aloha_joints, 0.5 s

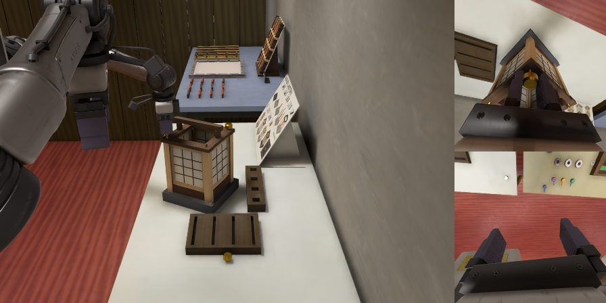R joints 109 57 -74 134 121 -105 77, 319 -227 590, 0 0 -100, 9 -100 0, 94. L joints 57 79 -74 109 78 -76 30, 419 461 282, 2 0 -100, 1 100 0, 25. Torso joints 475. Base. Camera 435 -863 854, 12 88 -45, 99 -15 -2
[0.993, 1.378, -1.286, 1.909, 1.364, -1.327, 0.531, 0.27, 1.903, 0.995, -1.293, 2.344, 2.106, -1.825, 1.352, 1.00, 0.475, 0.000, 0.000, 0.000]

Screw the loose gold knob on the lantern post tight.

[0.977, 1.369, -1.293, 1.900, 1.351, -1.307, 0.534, 0.16, 1.903, 0.996, -1.293, 2.345, 2.106, -1.826, 1.351, 1.00, 0.475, 0.000, 0.000, 0.000]
